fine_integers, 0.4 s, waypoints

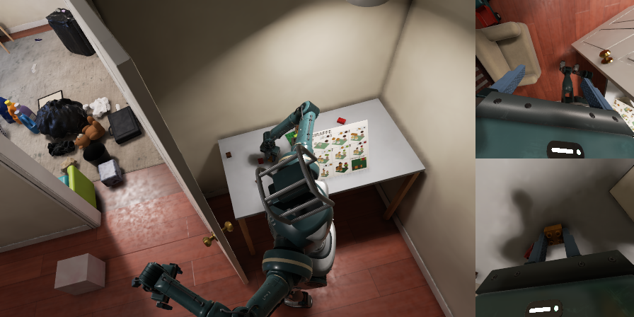R 240 -523 22, -1 0 -100, -96 29 1, 30. L 431 367 491, 0 0 -100, 0 -100 0, 110. Base. Camera -2 508 1625, 23 -52 -82, -97 -20 -14
23967,-52301,2194,18740,-25127,-28,3033,43136,36727,49072,31415,2,-1,11000,0,0,0

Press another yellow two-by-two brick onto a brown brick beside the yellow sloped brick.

21027,-56752,10313,16040,-26969,-105,0,43134,36718,49107,31417,2,2,11000,-5,-7,-1
